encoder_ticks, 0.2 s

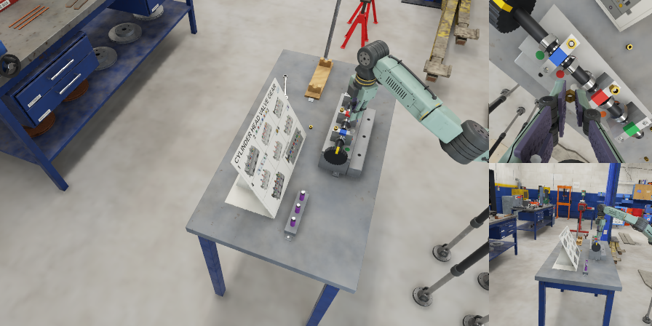R joints -64 117 82 78 -115 -102 -79, 737 186 214, 0 0 -100, 87 -50 0, 11. Torso joints 602. Base. Camera 499 1117 1107, 38 -47 -80, -80 -60 -3
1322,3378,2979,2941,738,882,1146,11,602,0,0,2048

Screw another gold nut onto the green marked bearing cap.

1368,3381,2976,2958,731,887,876,7,602,0,0,2048
